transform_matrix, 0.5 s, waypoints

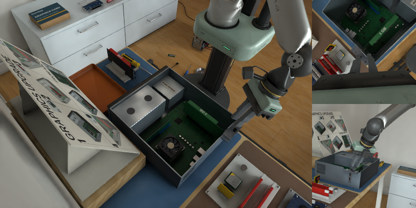R 517 380 129, 39 -15 -91, -65 -74 -16, 18. Camera 961 449 693, -44 -39 -81, -71 70 5
matrix: 0.650 -0.651 0.392 0.517 -0.653 -0.743 -0.151 0.380 0.389 -0.158 -0.908 0.129; gripper: 0.018

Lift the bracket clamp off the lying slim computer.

matrix: 0.725 -0.067 0.685 0.503 -0.065 -0.997 -0.028 0.374 0.685 -0.024 -0.728 0.131; gripper: 0.010
